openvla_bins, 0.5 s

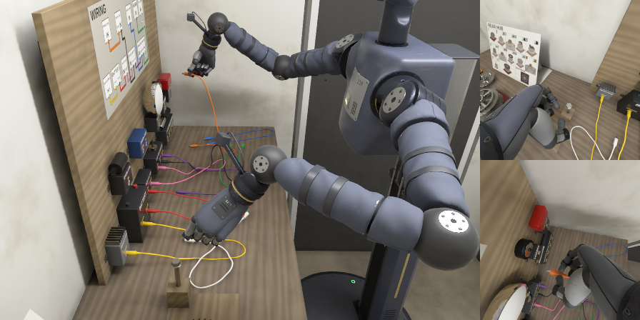R -188 -308 1431, -54 84 -1, 6 5 100, 1, tips 17 35 106, 19 56 108, 6 45 62, -10 43 56, -22 42 51. L -82 147 832, -28 49 82, 68 -50 53, 11, tips 18 -29 106, 18 -65 108, 6 -43 74, -10 -40 66, -21 -39 60. Base. Camera 781, 1 -86 -51

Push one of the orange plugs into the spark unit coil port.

131 94 53 101 123 126 0 128 128 128 128 128 128 128 128 128 128 128 128 128 128 128 128 128 128 128 128 128 29 128 128 128 128 128 128 128 128 128 128 128 128 128 128 128 128 128 128
